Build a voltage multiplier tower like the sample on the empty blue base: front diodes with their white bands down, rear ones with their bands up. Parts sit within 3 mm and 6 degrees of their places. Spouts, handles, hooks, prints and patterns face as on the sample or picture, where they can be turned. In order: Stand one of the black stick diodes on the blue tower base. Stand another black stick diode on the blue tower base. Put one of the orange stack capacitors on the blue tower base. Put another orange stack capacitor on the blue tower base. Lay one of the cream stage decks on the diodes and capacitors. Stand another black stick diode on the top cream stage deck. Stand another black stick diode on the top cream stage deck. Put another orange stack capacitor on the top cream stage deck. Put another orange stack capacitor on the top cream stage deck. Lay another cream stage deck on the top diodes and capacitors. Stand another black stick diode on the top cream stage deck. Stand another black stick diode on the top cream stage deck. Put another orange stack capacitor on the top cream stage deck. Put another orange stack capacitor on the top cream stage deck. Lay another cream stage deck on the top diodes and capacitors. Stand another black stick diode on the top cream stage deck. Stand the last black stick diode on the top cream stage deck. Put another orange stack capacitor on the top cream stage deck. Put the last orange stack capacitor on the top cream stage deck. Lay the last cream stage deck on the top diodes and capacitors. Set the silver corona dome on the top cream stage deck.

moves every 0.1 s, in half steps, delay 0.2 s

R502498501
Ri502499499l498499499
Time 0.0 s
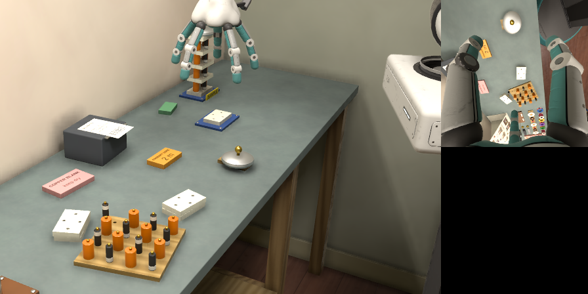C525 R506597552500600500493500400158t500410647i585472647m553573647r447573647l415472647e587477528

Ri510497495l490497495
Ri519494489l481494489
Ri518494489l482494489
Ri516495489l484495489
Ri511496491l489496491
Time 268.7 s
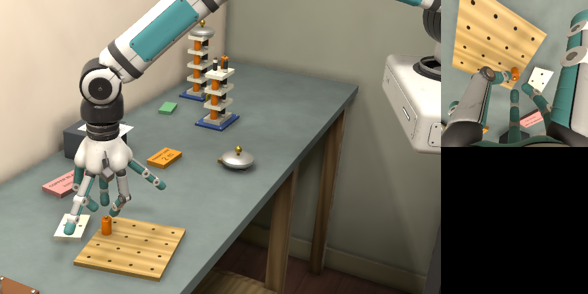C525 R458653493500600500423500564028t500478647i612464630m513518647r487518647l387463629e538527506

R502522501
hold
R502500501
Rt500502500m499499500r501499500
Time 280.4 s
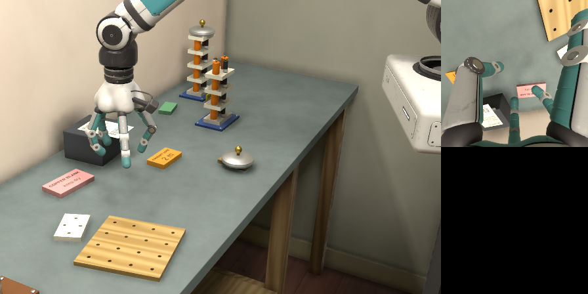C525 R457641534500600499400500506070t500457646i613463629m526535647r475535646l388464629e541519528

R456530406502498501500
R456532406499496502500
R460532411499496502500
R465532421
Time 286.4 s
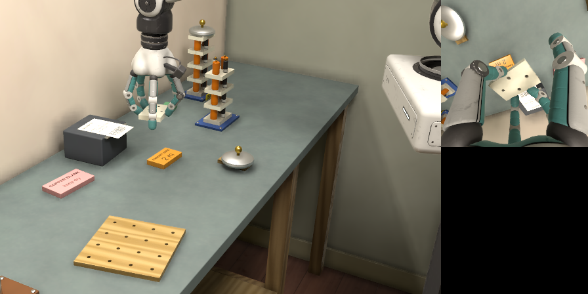C525 R474630570500600500403500525052t500466645i589471645m519528645r480529646l411471645e551508542

R544468594500508500500
R545468595501506498500
R547468594501506498500
R547466594500508500500m490479490r511477488
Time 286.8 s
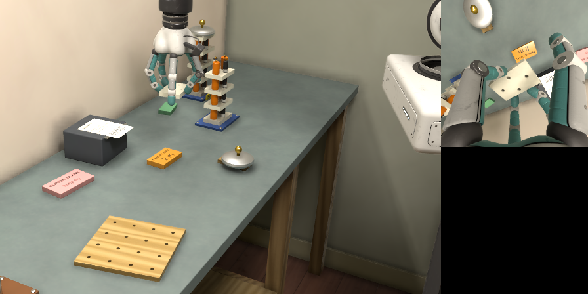C525 R484623591500600500405500530052t500466646i589471645m519528645r480528646l411471645e558504551

R547466594500508500500
R545466595502506501500
R544468594503506500500
R544470594501506498500
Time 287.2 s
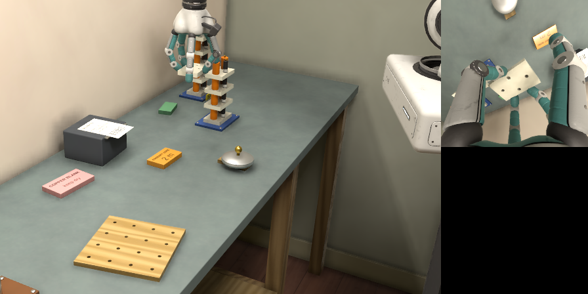C525 R494617612500600499406500535052t500466646i589471645m519528645r480528646l411471645e564503559

R547474594500508500500
R547480594500508500500
R543494586500506500500m491478490r511476488
R536508572501504498500
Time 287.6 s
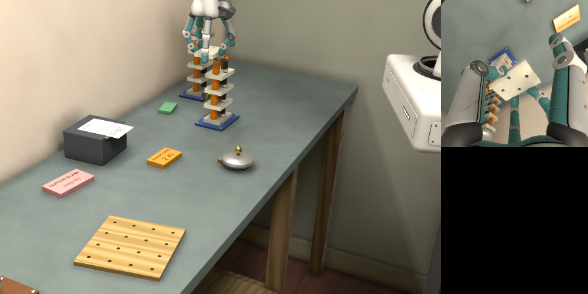C525 R504611633500600500408500540052t500466646i589471645m519528645r480528646l411471645e569505567

R524518543503504500500
R511522517
R504514501
hold
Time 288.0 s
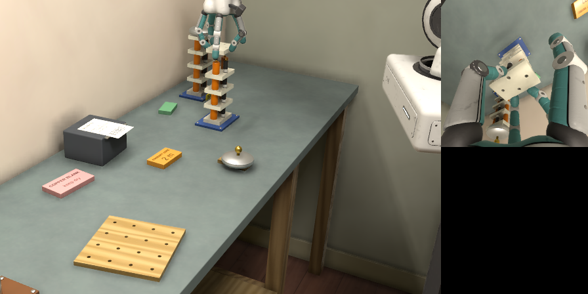C525 R510613646500600500409500543052t500466646i589471645m519527645r480528646l411471645e571511575

hold
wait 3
R501498496m491478490r510476488
R502498494
hold
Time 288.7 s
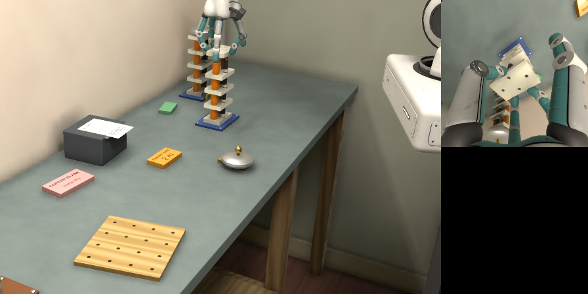C525 R510615646500600500410500543052t500466646i589471645m519527645r480528646l411471645e571511575

hold
R501496498
hold
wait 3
R501502498500502500500
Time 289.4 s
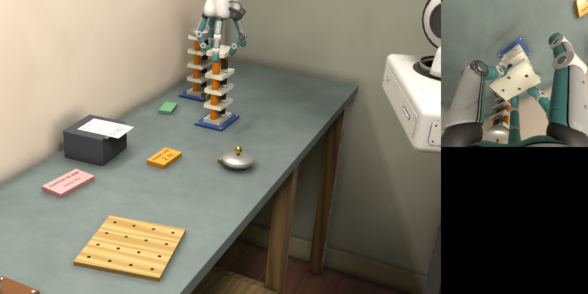C525 R510615646500600500410500543052t500466646i589471645m519527645r480528646l411471645e571511575

R501506498502506501500m492478490r509475488
R501510498
R503508497
R503508497
R501506498
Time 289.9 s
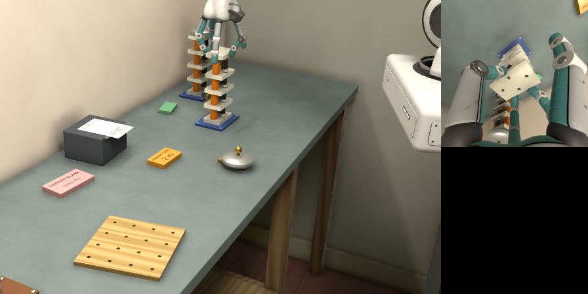C525 R510617646500600501411500545052t500466646i589471645m519527645r480528646l411471645e571512576

R503504500
R504504498
R504506498
R503508497
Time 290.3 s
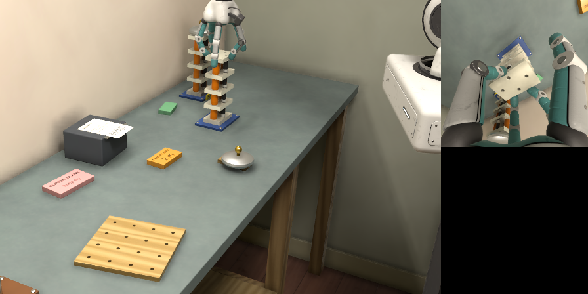C525 R510618646500600501411499545052t500466646i589471645m519527645r480528646l411471645e571512576

R503508497
R503506497
Rm493478491
hold
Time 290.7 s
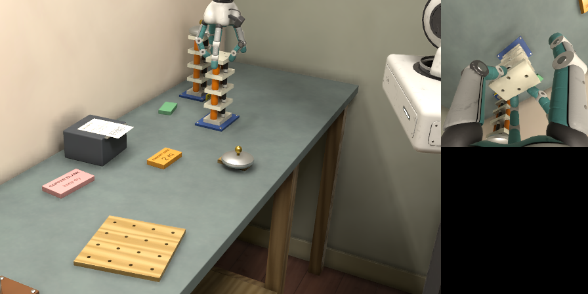C525 R510620646500600501411499545052t500466646i589471645m519527645r480528646l411471645e571513576

hold
R503502497
R503498497t500522490m495483494r507481492
Rt500508497m498494498r502493498
R503498497t500499500m500501500r500500501
Rr500501500
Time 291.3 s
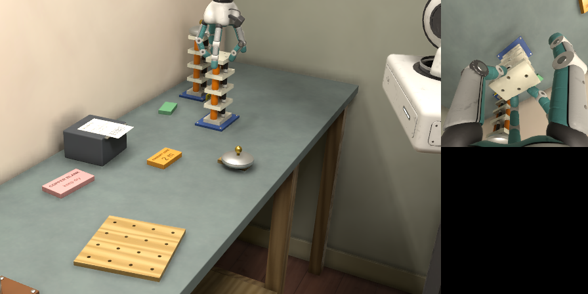C525 R510620646500600501411500545052t500465646i589471645m519527646r480528646l411471645e571513576

Rm501500500
Rt500500499m501500500r499500500
Rt500498500m502502500r498501500
Rt500494500i508497496m505505500r495505500l492497496
Rt500493501i513496493m506506501r495506500l485495491
Rt500496501i513496492m504504501r497504500l484495490
R501494498i513496491l486496490
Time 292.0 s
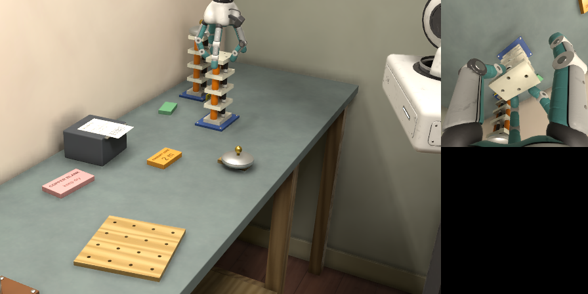C525 R510620646500600501411499545061t500461646i591471644m521531646r477531646l409471644e571513576

R501482498i511496492l490497493
R503466497t500498500i508497493m501502500r499501500l493498494
R503446490t500495500i505498496m503504500r497504500
R505434478t500491500m505507500r495507500l498499498
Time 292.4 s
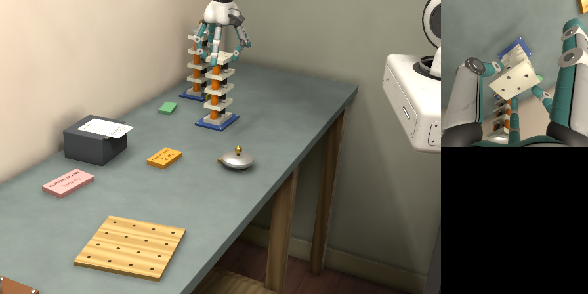C525 R510618646500600501411500545070t500457647i608465634m525535647r474535647l391465633e571512576

R509448458t500491500m506508500r495508500
R516472435r496506500
R520502417
R520524407
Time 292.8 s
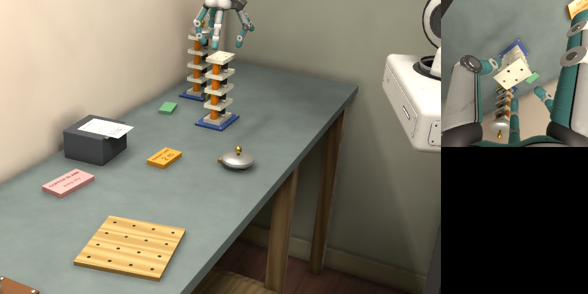C525 R511607642500600501411499545086t500449647i613463629m530541647r470541647l388463629e574504571

R520540407498500499500t500499500
R519546409
R519550412
R519550412
